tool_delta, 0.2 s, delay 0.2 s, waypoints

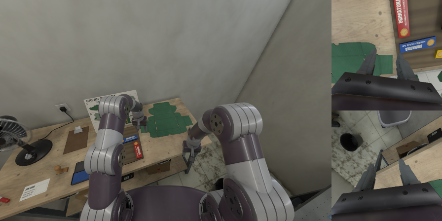R 145 669 311, 0 100 0, -100 0 2, 58. L -179 671 503, 0 100 0, -100 0 3, 50. Base. Camera 815, 0 69 73, 100 0 0

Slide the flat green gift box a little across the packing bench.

R416517503500500498458 L492484499500499509451
